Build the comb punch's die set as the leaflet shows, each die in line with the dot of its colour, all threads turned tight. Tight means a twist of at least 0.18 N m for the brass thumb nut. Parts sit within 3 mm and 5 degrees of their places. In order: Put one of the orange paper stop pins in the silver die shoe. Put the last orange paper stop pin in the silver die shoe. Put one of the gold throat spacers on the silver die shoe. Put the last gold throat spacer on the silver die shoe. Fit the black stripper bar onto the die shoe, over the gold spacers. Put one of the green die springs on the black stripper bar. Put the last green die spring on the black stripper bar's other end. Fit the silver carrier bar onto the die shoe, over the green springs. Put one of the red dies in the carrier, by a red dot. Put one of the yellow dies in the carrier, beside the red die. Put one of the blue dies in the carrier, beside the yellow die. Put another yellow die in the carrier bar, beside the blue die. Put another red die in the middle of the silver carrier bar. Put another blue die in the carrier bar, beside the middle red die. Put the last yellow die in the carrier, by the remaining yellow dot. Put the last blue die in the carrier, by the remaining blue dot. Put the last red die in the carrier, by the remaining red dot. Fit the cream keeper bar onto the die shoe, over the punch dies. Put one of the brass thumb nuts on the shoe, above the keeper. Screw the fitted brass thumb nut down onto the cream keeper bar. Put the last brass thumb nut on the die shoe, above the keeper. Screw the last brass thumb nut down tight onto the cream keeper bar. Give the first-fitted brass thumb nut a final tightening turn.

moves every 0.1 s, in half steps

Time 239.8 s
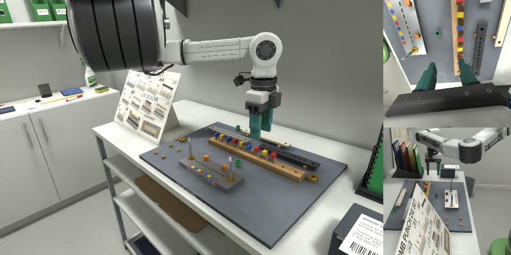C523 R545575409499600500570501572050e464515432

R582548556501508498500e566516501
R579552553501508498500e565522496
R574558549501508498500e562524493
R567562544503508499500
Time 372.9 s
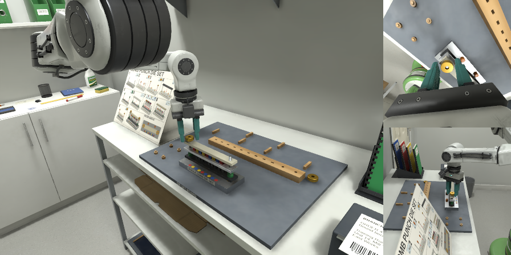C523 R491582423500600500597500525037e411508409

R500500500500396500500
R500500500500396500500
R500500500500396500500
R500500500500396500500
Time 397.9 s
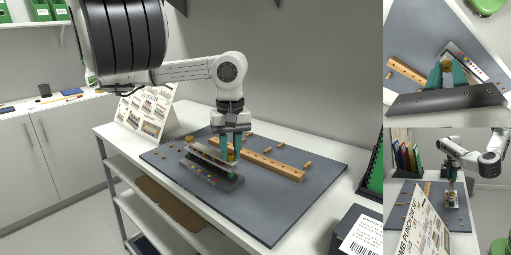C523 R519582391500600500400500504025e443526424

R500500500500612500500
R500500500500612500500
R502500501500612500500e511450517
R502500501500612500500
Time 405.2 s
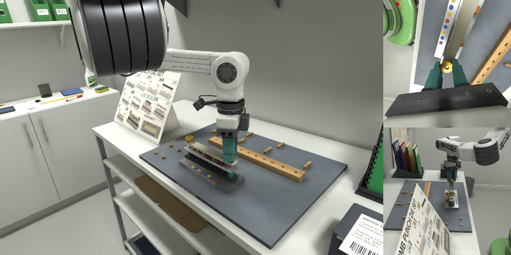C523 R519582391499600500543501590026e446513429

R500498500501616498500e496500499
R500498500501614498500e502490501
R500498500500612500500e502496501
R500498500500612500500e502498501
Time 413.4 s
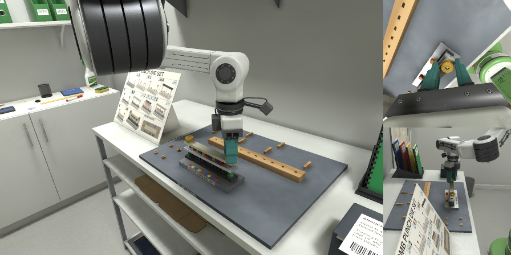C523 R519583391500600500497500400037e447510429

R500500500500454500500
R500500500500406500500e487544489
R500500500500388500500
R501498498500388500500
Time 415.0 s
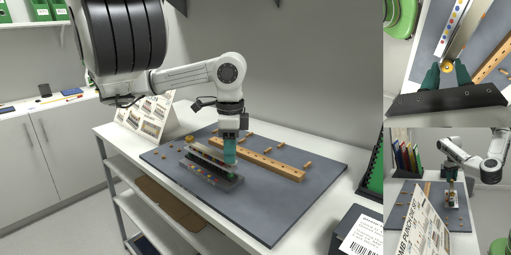C523 R519583392500600500511500599037e442536420

R500500500500388500500e501494503
R500500500500388500500e500492504
R500500500500388500500e500502500
R500500500500388500500e500500500
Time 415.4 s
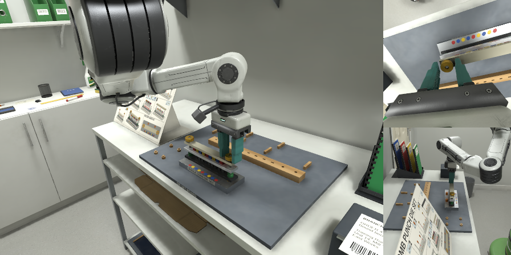C523 R519583392500600500433500575037e443535420

R500498500500388500500e498502499
R500500500500388500500e500500500
R501500498500386500500e499498504
R499498497500388500500e498504499
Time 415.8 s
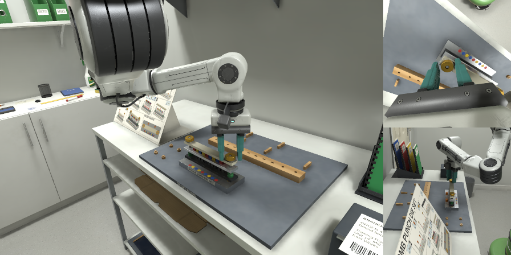C523 R519583392500600500400500500037e443535420

R498498499500388500500e497498501
R500500500500388500463e500512494
R502500501500388500500
R500500500501394498500e500548472
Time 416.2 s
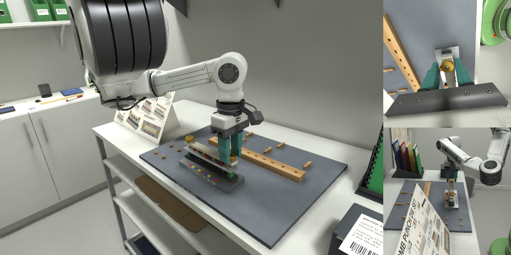C523 R519583391499600500433500426034e443539418

R500500500501434498500
R502500501500476500500
hold
hold
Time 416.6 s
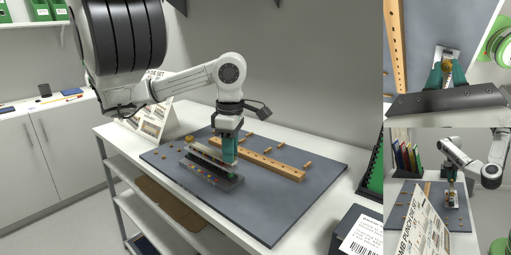C523 R519583391500600500458500409025e443543416

hold
hold
R502500501501548498500
R502500501501594498500e499450525
R502500501500612500500
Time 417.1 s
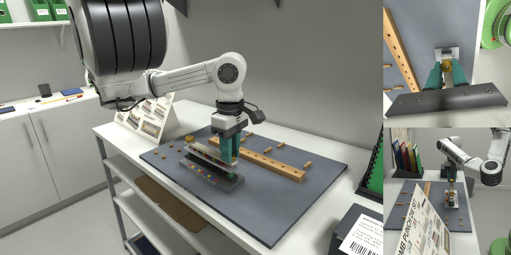C523 R519583391500600500424500435025e442538419

R502500501500614500500
R500500500500616500500e506442525
R500500500500616500500
R500500500500616500500
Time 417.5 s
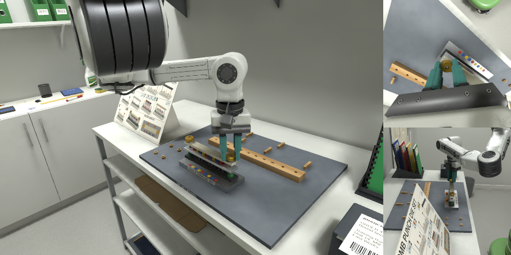C523 R519583391500600500401500514025e443526424

R500500500500614500500e509446521
R500500500500612500500
R500500500500612500500
R500500500500612500500
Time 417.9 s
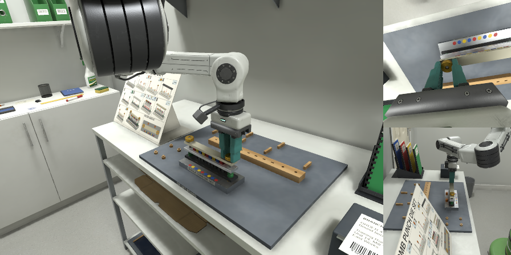C523 R519583391500600500444500583025e445516428

R500500500500612500500e504480506
R500500500500614500500e503488503
R500500500500610500500e500500500
R500500500500590500500e496506499
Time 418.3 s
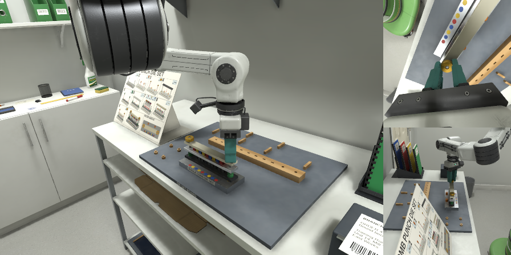C523 R519583391500600500522500598025e446513429

R500500500500568500500
R500500500500558500500
R500500500500556500500e500500500
R500500500500556500500e495516496
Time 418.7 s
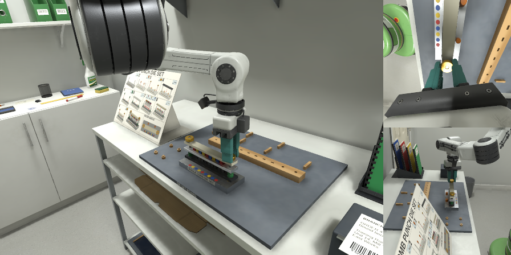C523 R519583391500600500561500579025e446512429

R500500500500554500500
R500500500500540500500
R500500500500526500500
R500500500500520500500
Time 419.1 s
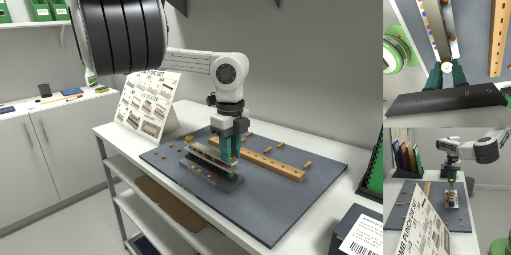C523 R519583391500600500580500560025e447512429

R500500500500520500500
R500500500500520500500e498504499
R500500500500520500500e497512497
R500500500500520500500e495516496
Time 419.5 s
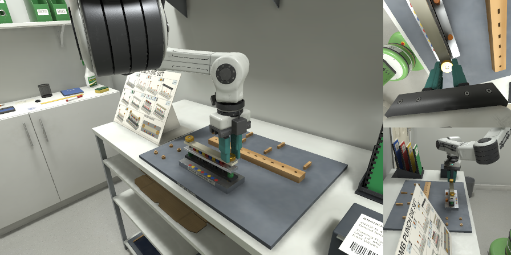C523 R519583391500600500588500548025e446512429

R500500500500518500500e495516496
R500500500500518500500
R500500500500520500500
R500500500500520500500
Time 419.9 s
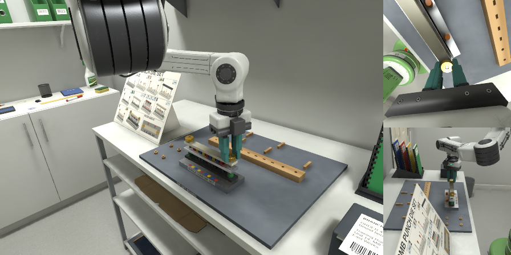C523 R519583391500600500594500535025e446514428

R500500500500520500500
R500500500500520500500
R500500500500520500500
R500500500500520500500
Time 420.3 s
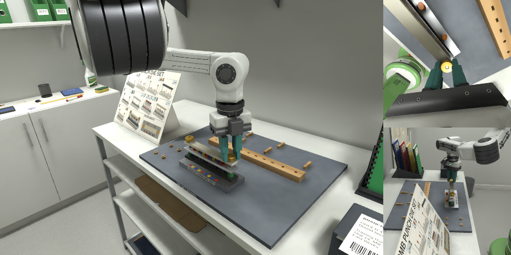C523 R519583391500600500598500522025e446512429

R500500500500520500500
R500500500500520500500e496506499
R500500500500520500500
R500500500500518500500e495514496
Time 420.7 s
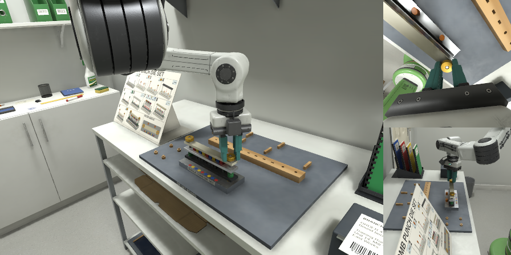C523 R519583391500600500600500508025e446512429

R502500501500518500500e495518496
R502500501500520500500
R502500501500520500500
R500500500500520500500
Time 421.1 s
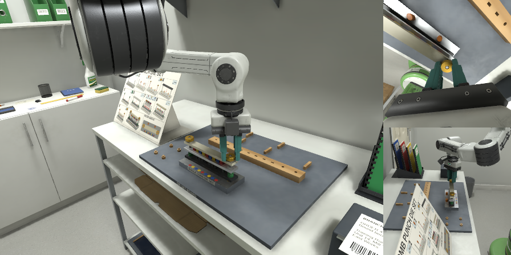C523 R519583391500600500600500495025e446514428

R500500500500520500500
R500500500500520500500
R502500501500520500500
R502500501500520500500
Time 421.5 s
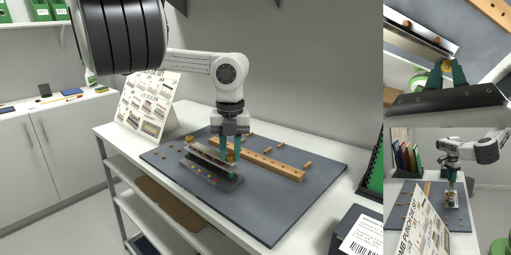C523 R519583391500600500598500481025e446513429

R502500501500520500500
R502500501500520500500e500502500
R502500501500520500500e494514498
R502500501501520498500e493516495
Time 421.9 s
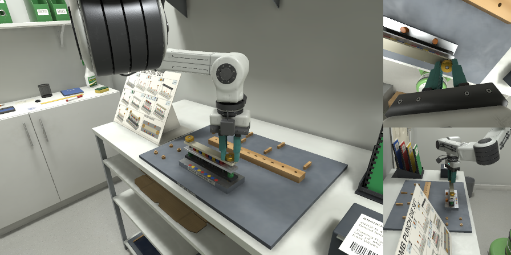C523 R519583391500600500595500468025e446513429

R500500500500498500500e502496501
Re501492503
hold
hold
hold
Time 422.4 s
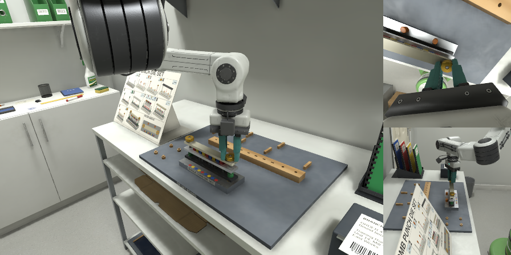C523 R519583391500600500595500469025e446513429

R500500500500508500500
R500500500500518500500
R500500500500524500500
R500500500500526500500e499508497
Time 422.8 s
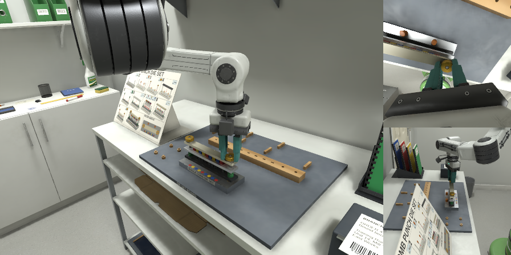C523 R519583391500600500592500460025e447512429

R500500500500526500500
R500500500500524500500
R500500500500516500500
hold
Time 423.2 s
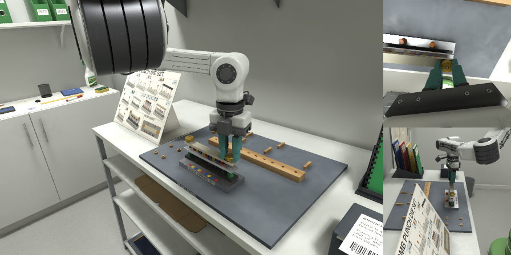C523 R519583391499600500585500447025e446512429

hold
R500500500500502500512
hold
hold
hold
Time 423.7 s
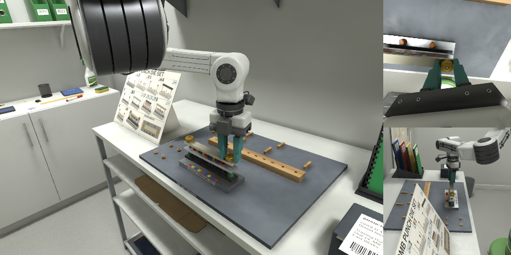C523 R519583391499600500585500447035e447512429

hold
hold
R500494500500500500503
R500474500e496500499
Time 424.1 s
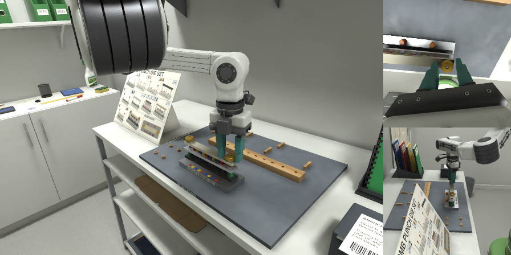C523 R519582391499600500584500446040e447512429

R497450501500494500500e491500497
R490432509500470500500e479498492
R482426519500444500500e469502486
R478440526500426500500e461504484
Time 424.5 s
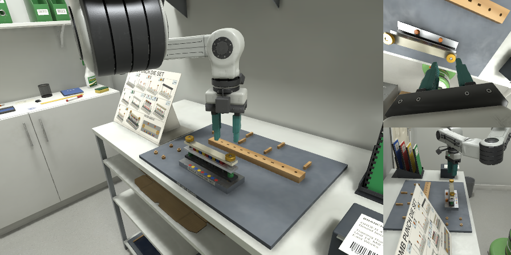C523 R516568394500600500596500472040e442512427

R474458529500416500500
R474474529500412500500
R472484530500412500500
R474492531500412500500
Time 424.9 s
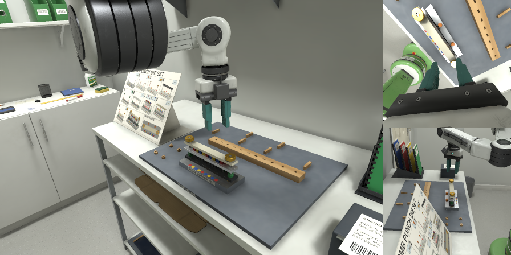C523 R511563401500600500593500536040e432513423

R474496531500412500500
R474500531500412500500e468504477
R472502530500412500500e466502477
R472506530502412501500
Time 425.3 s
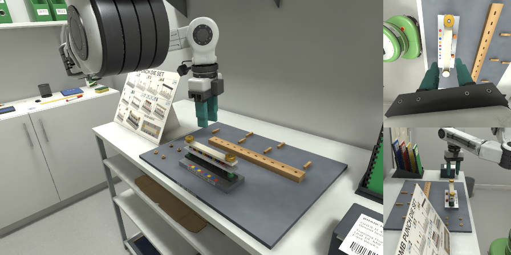C523 R505563407501600500551500586040e424514418

R474508531499412502500e472508479
R474512531500412500500e471482481
R474516531500412500500e469484480
R472518530500412500500e475508476
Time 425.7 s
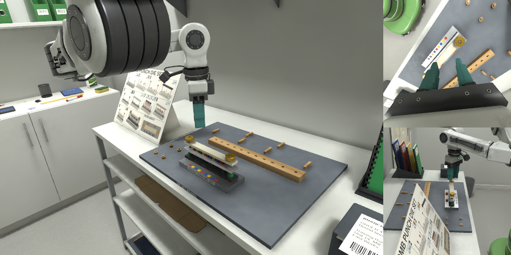C523 R499566414500600500487500599040e417513413

R474522529500412500500e475520476
R474526531500412500500e479526475
R474532531500414500500
R474542529500418500500
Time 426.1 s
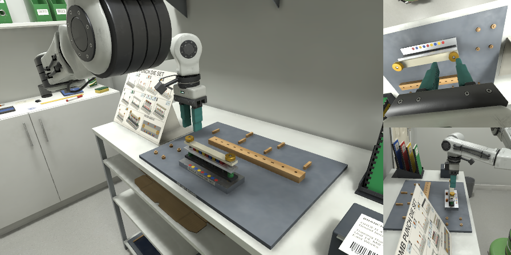C523 R493572421500600500430500571040e413519408

R478550524502428501500
R486550514501456503500
R494544504500484500500
R500526500
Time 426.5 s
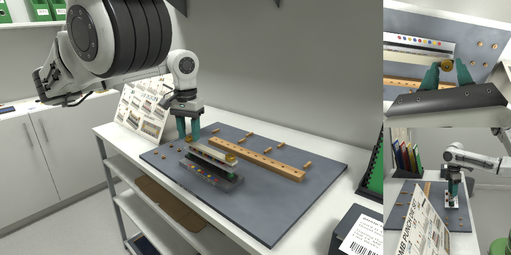C523 R491583423500600500413500549040e411527403

R500508500500500500500
hold
hold
R500498500500500500460
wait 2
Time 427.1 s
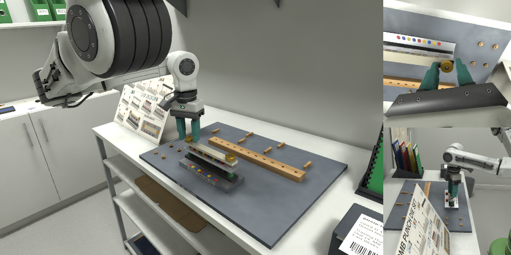C523 R491583423500600500413500549040e411528403

hold
hold
hold
hold
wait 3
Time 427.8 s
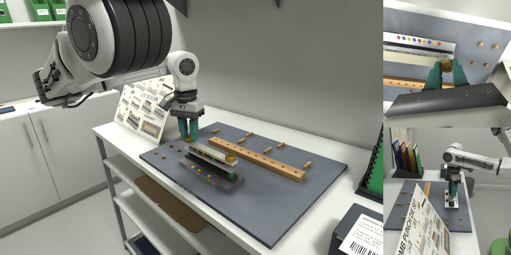C523 R491583423500600500413500549027e411528403

R498500499500546500500
R498500499500590500500e496462511
R498500499500588500500
R500500500500564500500
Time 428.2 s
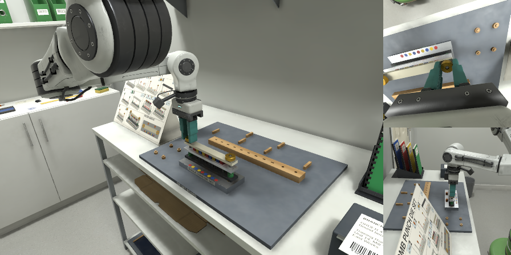C523 R491583423500600500444500583027e411523404

R500500500500542500500
R500500500500526500500
R498500499502520501500
R498500499502518501500
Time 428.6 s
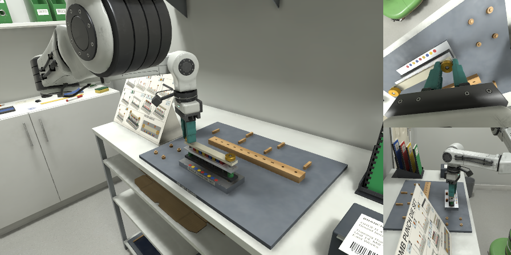C523 R491583423500600500465500594027e410521405

R498500499500518500500
R500500500499518502500
R500500500499518502500
R500500500500518500500
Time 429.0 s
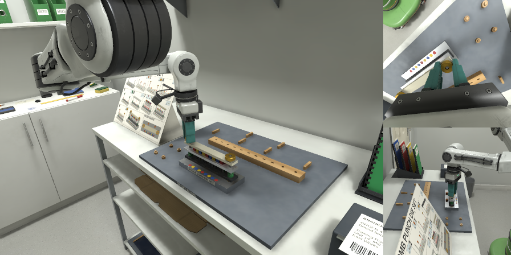C523 R491583423500600500477500597026e411519406

R500500500500518500500
R500500500500518500500
R500500500500518500500
R500500500500520500500
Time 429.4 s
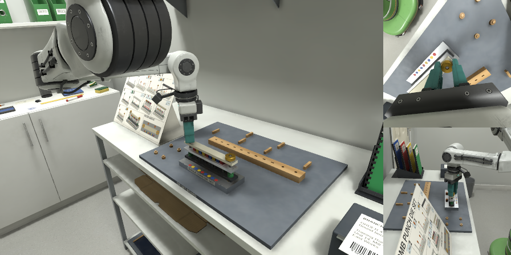C523 R491583423500600500491500600026e411518406

R500500500500532500500e499486504
R500500500500544500500
R500500500500550500500
R500500500500550500500
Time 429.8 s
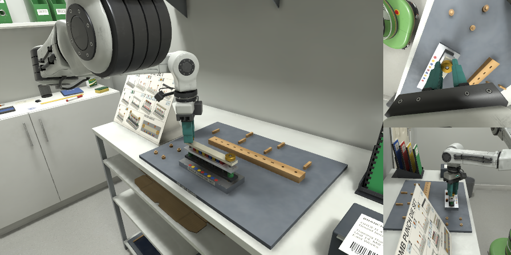C523 R491583423500600500520500598025e411515407

R500500500500540500500
R500500500500526500500
R500500500500520500500
R500500500500518500500
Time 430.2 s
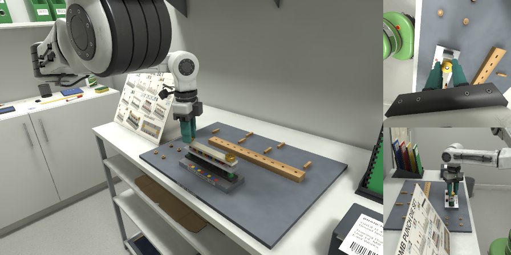C523 R491583424500600500541500591025e411514407

R500500500500518500500
R500500500500518500500
R498500499500518500500
R498500499500518500500e499490502
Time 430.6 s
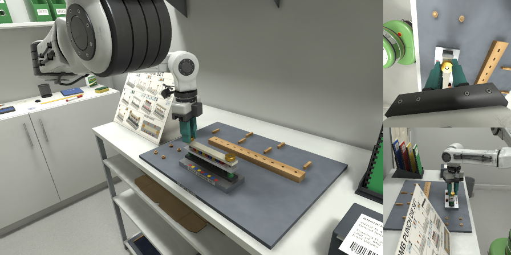C523 R491583424500600500552500585025e411513408

R498500499500518500500
R501500498500518500500
R501500498500518500500
R501500498500520500500
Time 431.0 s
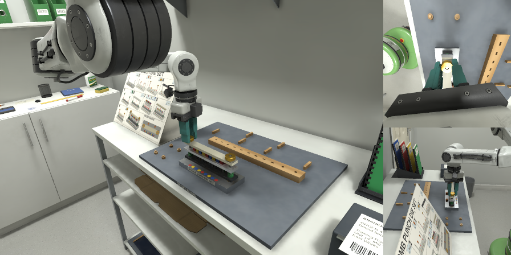C523 R491583424500600500563500578025e411511408

R498500499500520500500
R498500499500518500500
R498500499500518500500
R499500497500518500500
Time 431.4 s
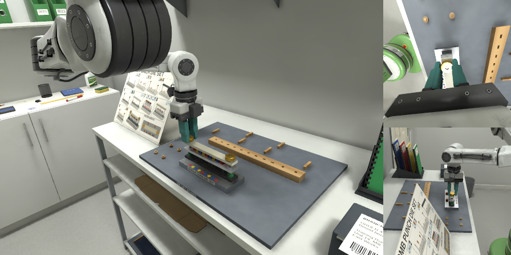C523 R491583424500600500573500569025e411510408

R499500497500518500500
R499500497500520500500
R499500497500520500500
R499500497500518500500
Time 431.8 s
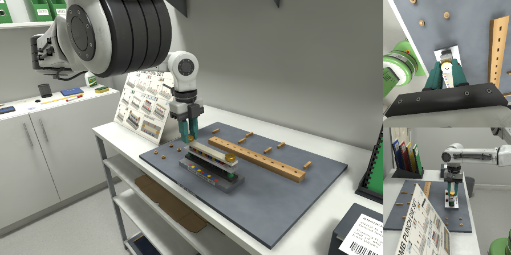C523 R491583424500600500581500559025e411510408

R499500497500518500500
R499500497500520500500
R499500497500520500500
R499500497500520500500
